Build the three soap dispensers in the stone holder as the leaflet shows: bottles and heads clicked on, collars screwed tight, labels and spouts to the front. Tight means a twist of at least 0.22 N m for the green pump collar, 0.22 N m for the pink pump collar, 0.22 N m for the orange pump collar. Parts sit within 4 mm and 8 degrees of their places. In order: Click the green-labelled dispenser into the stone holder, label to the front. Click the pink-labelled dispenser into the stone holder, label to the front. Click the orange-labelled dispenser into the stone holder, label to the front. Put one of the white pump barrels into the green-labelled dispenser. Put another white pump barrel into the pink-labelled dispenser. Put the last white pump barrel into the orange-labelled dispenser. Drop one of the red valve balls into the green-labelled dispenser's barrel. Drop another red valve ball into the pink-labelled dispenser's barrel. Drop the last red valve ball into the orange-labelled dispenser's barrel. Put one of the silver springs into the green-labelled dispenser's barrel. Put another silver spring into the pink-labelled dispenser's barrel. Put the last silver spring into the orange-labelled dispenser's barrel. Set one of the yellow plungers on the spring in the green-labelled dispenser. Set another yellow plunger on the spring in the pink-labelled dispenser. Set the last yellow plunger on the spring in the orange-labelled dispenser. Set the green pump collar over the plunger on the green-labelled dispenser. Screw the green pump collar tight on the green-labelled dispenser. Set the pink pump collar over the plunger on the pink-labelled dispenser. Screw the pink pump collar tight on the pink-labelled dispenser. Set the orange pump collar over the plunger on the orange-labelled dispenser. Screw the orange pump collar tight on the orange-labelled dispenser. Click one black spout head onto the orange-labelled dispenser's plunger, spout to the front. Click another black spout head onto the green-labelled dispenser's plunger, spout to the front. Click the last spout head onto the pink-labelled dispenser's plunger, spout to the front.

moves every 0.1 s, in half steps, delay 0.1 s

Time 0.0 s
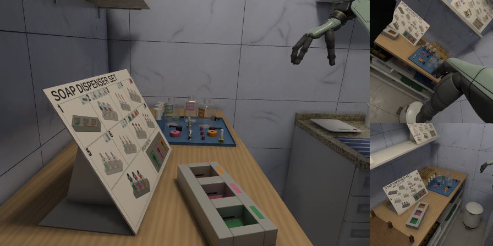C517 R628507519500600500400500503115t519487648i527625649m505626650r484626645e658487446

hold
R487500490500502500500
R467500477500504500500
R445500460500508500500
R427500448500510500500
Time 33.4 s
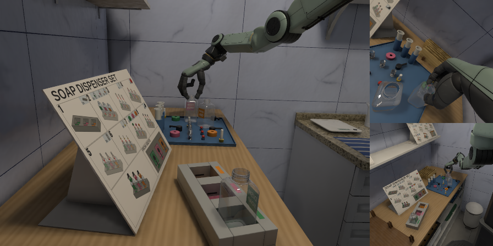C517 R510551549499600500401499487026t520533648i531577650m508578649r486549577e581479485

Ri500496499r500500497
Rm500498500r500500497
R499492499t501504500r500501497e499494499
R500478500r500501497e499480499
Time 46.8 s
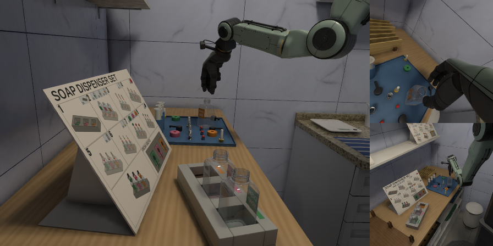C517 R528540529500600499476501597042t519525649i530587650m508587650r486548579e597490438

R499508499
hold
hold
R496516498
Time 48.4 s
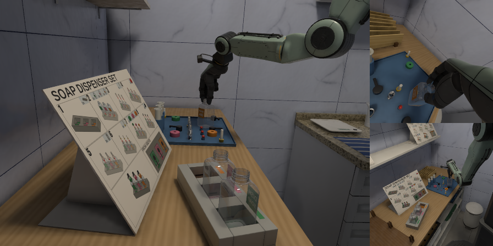C517 R526551529500600501477499597025t519534648i531578650m508578650r486548575e596489438

R500476497500498500500t501505499
R500454492500492500500
R499452473500480500500r500501498
R497466456500468500500
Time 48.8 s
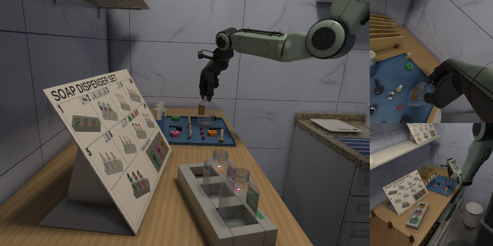C517 R526546529500600501474499597025t520534649i530578650m508578650r486549572e597490437

R496482443500464503500t500506499i500497499m500498499
R497490439500462503500t500507499r500501498
R496496438500462500500i500496499m500497499
R495496439500462500500t500508499i499495499m500496499r500501498
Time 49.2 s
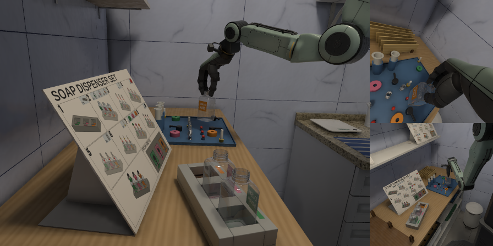C517 R525540517499600501450498587024t520535649i531578650m508578650r486550570e604493430

R496496438500462503500t501508498
R496496438500462503500
R496496438500462500500
R496496438500462500500
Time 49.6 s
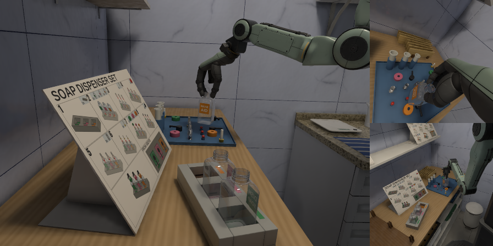C517 R524539504498600502428497569024t520535649i531578650m508578650r486551568e610495424

R496496438501462501500
R495496439501462501500
R496496438499462501500
R496496438499462501500
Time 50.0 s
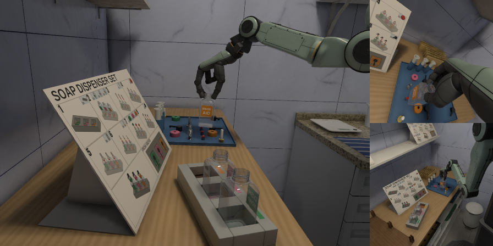C517 R523538490497600503411496545024t520535649i530578650m508578650r486551568e614496419

R495496439501464501500
R495496439501464501500
R496494438500462500500
R496496438500462500500
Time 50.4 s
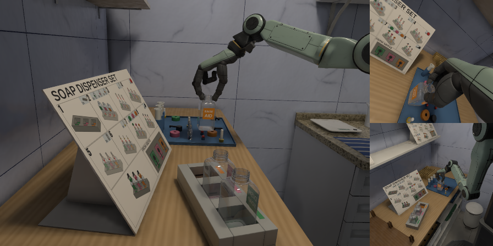C517 R522537476495600504402494518024t520535649i530578650m508578650r486551568e617497416

R495496439500462500500
R495496439501462499500
R496494438503462500500
R496494438501462501500
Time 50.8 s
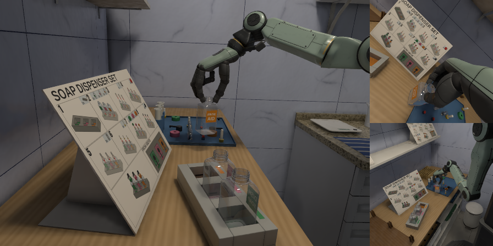C517 R521536463494600504401495489024t520535649i530578650m508578650r486551568e618497414

R497496439500464500500
R496496438501464499500
R495494439501462499500
R495494439503462500500
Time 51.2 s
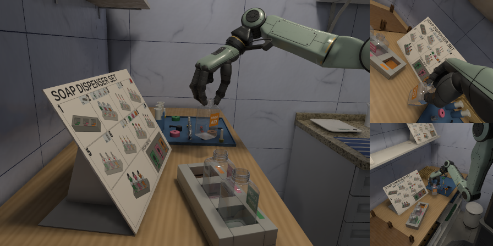C517 R520535449493600504408495462024t520535649i530578650m508578650r486551568e618497413

R495496439503462500500t500507498r500500499
R496496438501462499500
R496494438501462499500
R495494439503464500500
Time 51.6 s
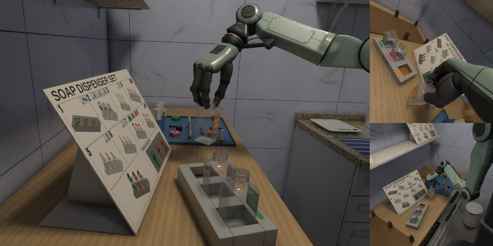C517 R519534435492600505423497436024t520535649i530578650m508578650r486551567e616497414

R495494439503464500500
R495496439501462499500
R496496440501462499500
R496494440503464500500
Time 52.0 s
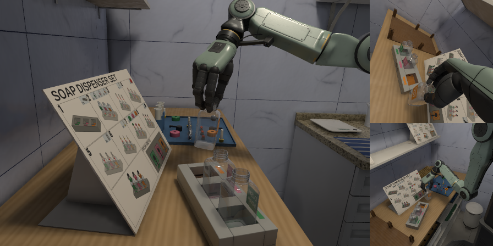C517 R518533422491599506444500417024t520535648i530578650m508578650r486551567e613497414

R496494438503464500500
R496494438501462499500
R496500440501464499500
R496508446504468499500
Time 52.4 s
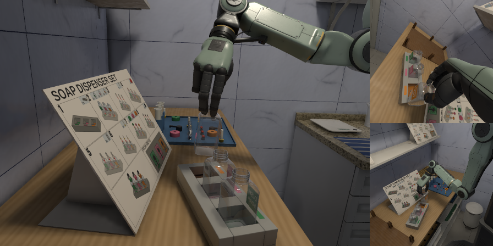C517 R517532408490599506470502405024t520535648i530578650m508577650r486551567e607496414

R497520465503478500500
R498528483500488500500
R500522494t500506499i500496499
Rt499505499m500497499r500500501
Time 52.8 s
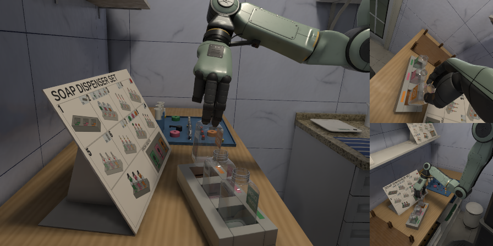C517 R517536400489599506487505401024t520535648i530578650m508578650r486551567e604495413

Ri500497499
Rt500506499r500499502
R500502500r500499502
R501510501500498503500
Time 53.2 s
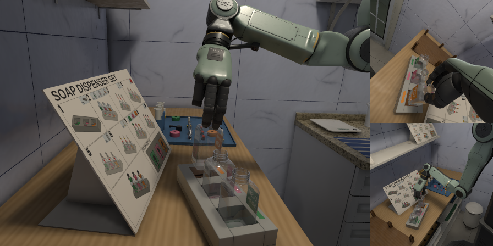C517 R517537400489599506487505401024t519534649i531577650m508577650r486551568e604495413

R504516502
R504516502500498503500
R504512499
R506506495
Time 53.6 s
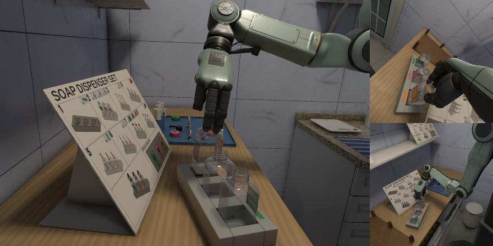C517 R517540400488599506488504401024t519534649i531577650m508577650r486550570e606496413

R506504495
R500506500497500497500
R493510504495500491500
R483512511493500487500
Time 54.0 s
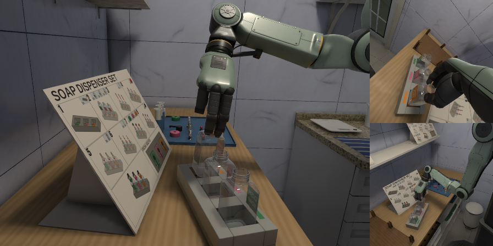C517 R518541399488599505489504401024t519534649i531577650m508577650r486550570e607496412

R476512515492500486500
R483508511495500489500
hold
hold
